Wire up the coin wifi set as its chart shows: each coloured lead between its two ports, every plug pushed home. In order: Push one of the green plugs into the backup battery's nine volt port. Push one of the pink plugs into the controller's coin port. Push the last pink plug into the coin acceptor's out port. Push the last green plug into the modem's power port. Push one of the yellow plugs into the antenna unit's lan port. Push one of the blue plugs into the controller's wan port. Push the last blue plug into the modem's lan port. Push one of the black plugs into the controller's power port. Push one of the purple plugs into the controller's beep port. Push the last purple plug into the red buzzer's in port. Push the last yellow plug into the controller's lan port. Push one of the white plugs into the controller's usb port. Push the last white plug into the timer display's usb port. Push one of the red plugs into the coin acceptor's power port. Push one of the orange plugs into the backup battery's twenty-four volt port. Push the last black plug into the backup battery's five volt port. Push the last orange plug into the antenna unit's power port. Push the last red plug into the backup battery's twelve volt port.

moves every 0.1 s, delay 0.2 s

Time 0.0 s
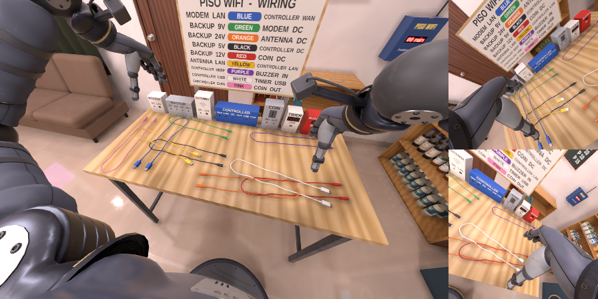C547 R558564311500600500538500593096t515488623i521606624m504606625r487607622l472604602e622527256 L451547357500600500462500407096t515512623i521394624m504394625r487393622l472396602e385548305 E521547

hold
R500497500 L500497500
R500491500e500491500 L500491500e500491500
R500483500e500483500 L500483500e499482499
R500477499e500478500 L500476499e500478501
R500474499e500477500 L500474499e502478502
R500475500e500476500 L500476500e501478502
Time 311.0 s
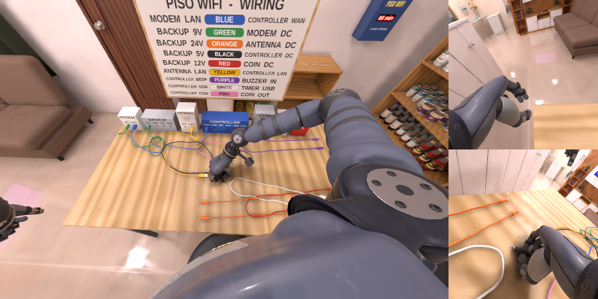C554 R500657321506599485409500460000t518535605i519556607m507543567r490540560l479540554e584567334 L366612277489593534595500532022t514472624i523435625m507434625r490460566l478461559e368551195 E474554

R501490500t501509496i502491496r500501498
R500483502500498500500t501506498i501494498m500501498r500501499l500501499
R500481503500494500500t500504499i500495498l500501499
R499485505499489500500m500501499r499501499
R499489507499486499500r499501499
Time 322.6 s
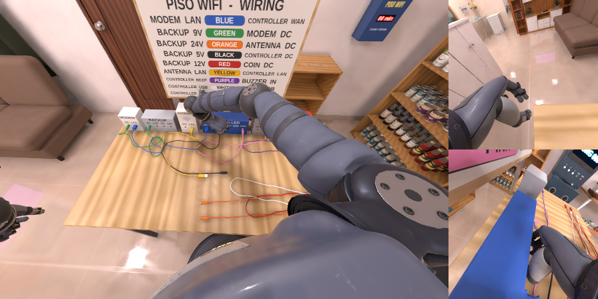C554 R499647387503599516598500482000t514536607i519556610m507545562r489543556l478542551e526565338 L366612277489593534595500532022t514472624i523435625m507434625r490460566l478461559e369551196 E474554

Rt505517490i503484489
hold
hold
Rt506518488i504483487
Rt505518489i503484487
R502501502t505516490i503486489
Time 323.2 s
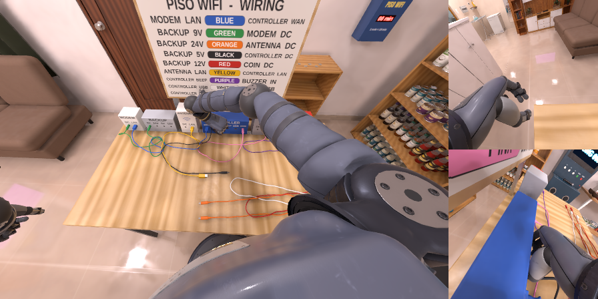C554 R499647388503599516598500482000t515541605i520549607m507545562r489543556l478542551e526565338 L366612277489593534595500532022t514472624i523435625m507434625r490460566l478461559e368551196 E474554

R502501501t505515491i503487490
R502501497t505514492i503487491
R501500493t505513492i503488491
R500500490t504511494i502490493
R499500487t504512493i502489492
R499500486
R500499491i502489492
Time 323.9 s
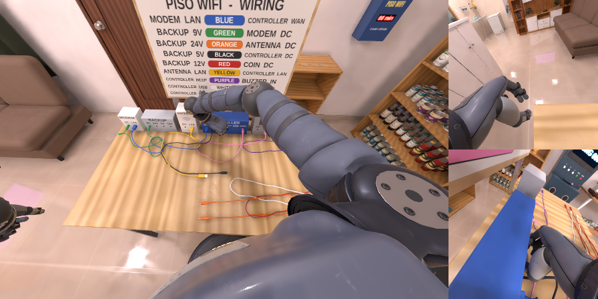C554 R499647384503599516598500482000t515541605i520549608m507545562r489543556l478542551e529563339 L366612277489594534595500532022t514472624i523435625m507434625r490460566l478461559e368551195 E474554

hold
hold
Rt504512494
hold
hold
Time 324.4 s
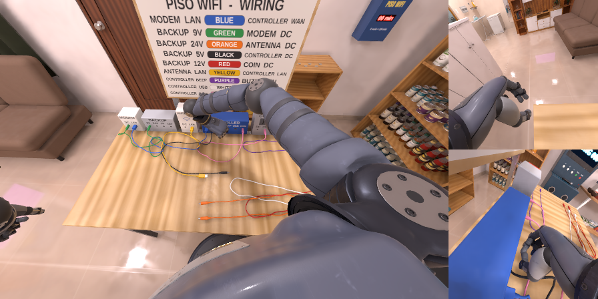C554 R499647381503599516598500482000t515541606i520549608m507545562r489543556l478542551e530562339 L366612277489593534595500532022t514472624i523435625m507434625r490460566l478461559e368551195 E474554

hold
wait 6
R500499497500500501500t504510495i502490494m500500501
R500499494500500503500t503497508i499503507m500499504r500499502l500499501
R500499489500500505500t500473518i496531518m500500506r501498506l501498505
R500498485500500507500t500457517i495547515m500499510r501498509l501497507
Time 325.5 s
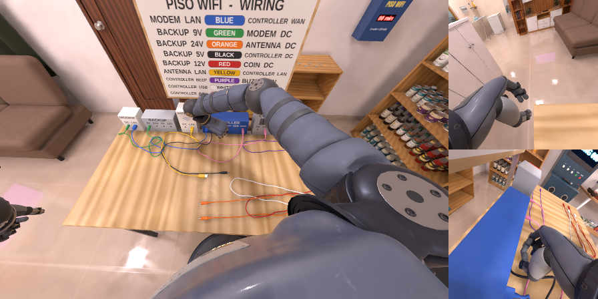C554 R499647381502599516598501482000t515542606i520550608m507545563r489543556l478542551e531562339 L366612277489594534595500532022t514472624i523435625m507434625r490460566l478461559e368551195 E474554

R500497483500500508500t500464509i498540507l501498507
R500498482500500508500t500478501i500520500r500499505
R500499481499500508500t499491499
R499498482499500508500i500501500m500500501
R499498482499499508500
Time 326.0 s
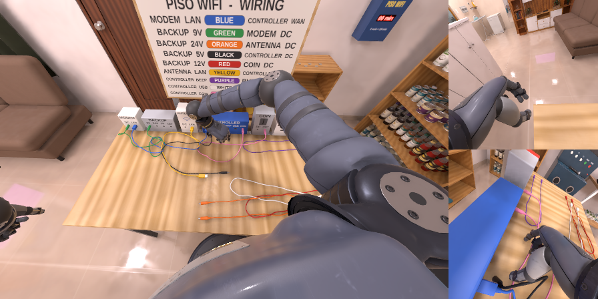C554 R498646372489598517597514482058t516498625i515598626m507543574r490540566l479539559e543558342 L366612277489593534595500532022t514472624i523435625m507434625r490460566l478461559e368551195 E474554

R500498481500499508500t500499500
R500498481500500508500
R500498482499500509500
R499498482499499509500
R499498482500499508500
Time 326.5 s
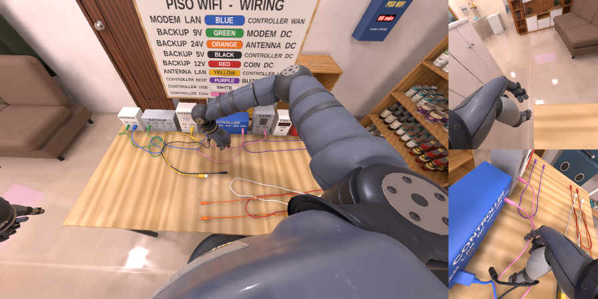C554 R497645363476596517595527483061t515495624i515599626m507543574r490540566l479539559e551556343 L366612277489593534595500532022t514472624i523435625m507434625r490460566l478461559e368551195 E474554

R499499482500500508500
R500499483499500507500
R500499487499499505500
R500499492500499504500
R500500496
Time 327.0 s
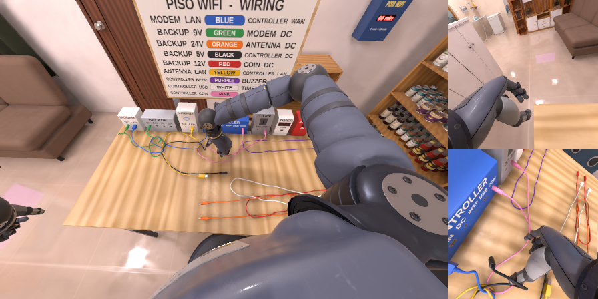C554 R496644353461591516590541484061t515495624i515599626m507543574r490540566l479539559e561555342 L366612277489593534595500532022t514472624i523435625m507434625r490460566l478461559e368551195 E474554

Ri499499500
hold
hold
hold
hold
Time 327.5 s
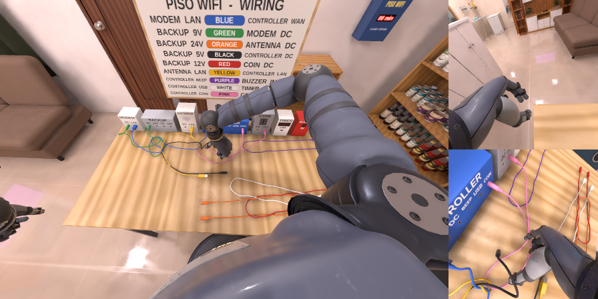C554 R496644352459590516589544484061t515495624i515599625m507543574r490540566l479539559e562555342 L366612277489593534595500532022t514472624i523435625m507434625r490460566l478461559e368551195 E474554

hold
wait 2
R500499500
R498496500500500499500
R497493500499500497500
R494488501499500494500
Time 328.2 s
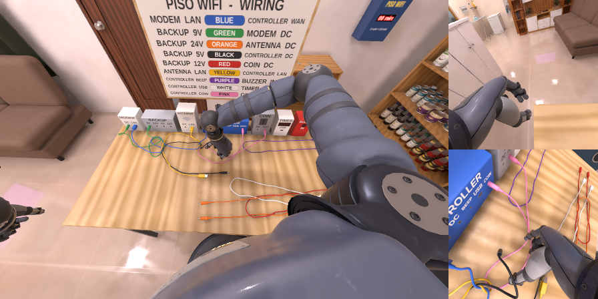C554 R496644352459590516589543484061t515495624i515599625m507543574r490540566l479539559e562555342 L366612277489593534595500532022t514472624i523435625m507434625r490460566l478461559e368551195 E474554

R492484502499501492500
R490481501499500491500
R490480501498500491500
R490481502498500491500
R491483502499500492500
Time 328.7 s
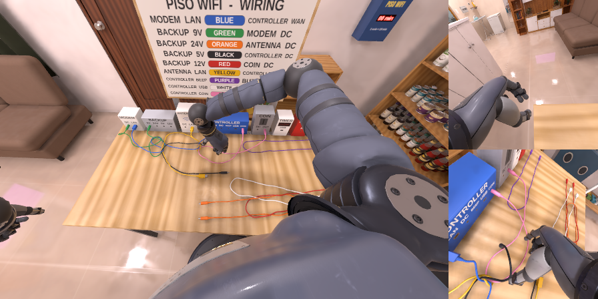C554 R493636352470595514593532484060t515495624i515598625m507543574r490540566l479539559e555552343 L366612277489593534595500532022t514472624i523435625m507434625r490460566l478461559e368551195 E474554

R493486501499500494500
R496491500499500495500
R498496500
hold
hold
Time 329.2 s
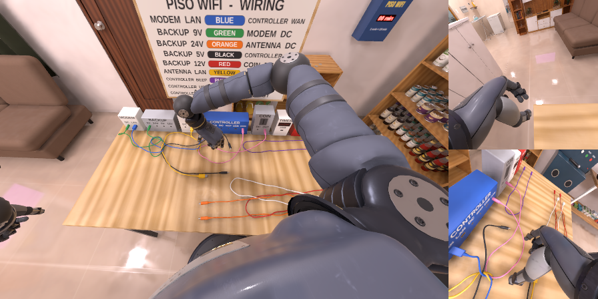C554 R490629353482598511597520483060t515495624i515598625m507543574r490540566l479539559e545549343 L366612277489593534595500532022t514472624i523435625m507434625r490460566l478461559e368551195 E474554

R501500501500503500500t500508500i500492500
R502501502500507500500t500511496i500489495
R503501503501511500500t500512492i500490492
R504502503501514499500t500512485i501489483e499501500
R504502504500517499500t501510486i502489487e500502500
R504502504500519500500t502511490i502490491e500504501
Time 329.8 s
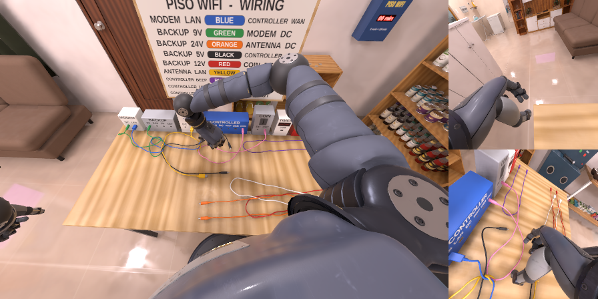C554 R490629354483598513595520474043t515507621i515586621m507543574r490540566l479539559e545549343 L366612277489593534595500532022t514472624i523435625m507434625r490460566l478461559e368551195 E474554

R504502505500519500500t501511496i501490498e502503501
R504502505500519499500t501507499i501495500
R504502505500519499500t501508500i501495500
R505502505500519499500t500501500i500499500
R505502505500519499500t499499499i500495498m500500498r500500498l500500499
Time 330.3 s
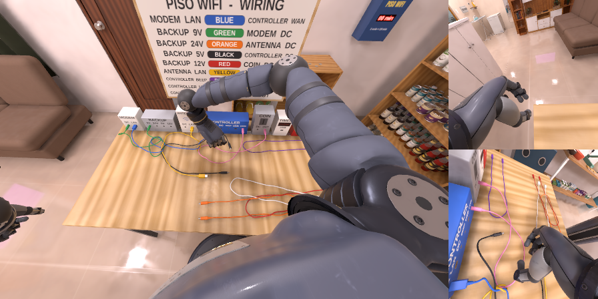C554 R493630356490598518581519444018t517523607i517570608m507543574r490540566l479539559e545551343 L366612277489593534595500532022t514472624i523435625m507434625r490460566l478461559e368551195 E474554

R505502505500519499500t500500499i500497500m499500500r499500500l500500501
R504502505500518500500t500503500
R504502505500518500500t500502500i500498500m500500501l500500501
R504502505500519499500t501506498i501493497m500500498r500501498l500501498
R504502504500519499500t501500500i500499500m500501500r501500500l500500499
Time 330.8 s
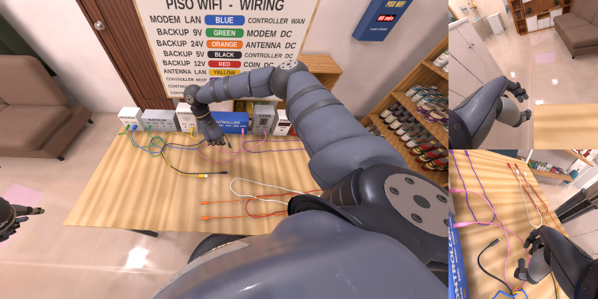C554 R495632359499598520555517418012t517527606i517566608m506543574r490540566l479539560e547554343 L366612277489593534595500532022t514472624i523435625m507434625r490460566l478461559e368551195 E474554

R505502505500519499500t501500501i500502501
R505502505500519500500m500500502r500500501l501500501
R505502505499518500500m500500501
R504502505499518500500
R504502505500519499500
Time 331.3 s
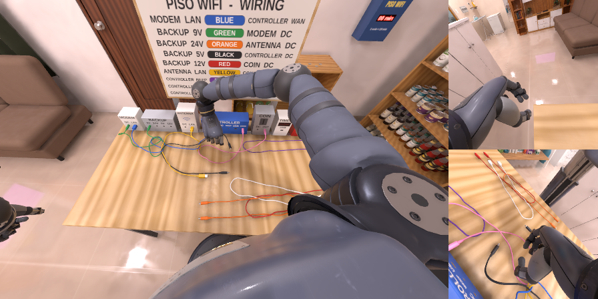C554 R498633361507598519526516405011t518528607i518565608m506544574r490540566l479539559e550555343 L366612277489593534595500532022t514472624i523435625m507434625r490460566l478461559e368551195 E474554

R505502505500519499500
R505502505499518500500
R505502506499518500500
R505501506499519500500
R505502505500519500500
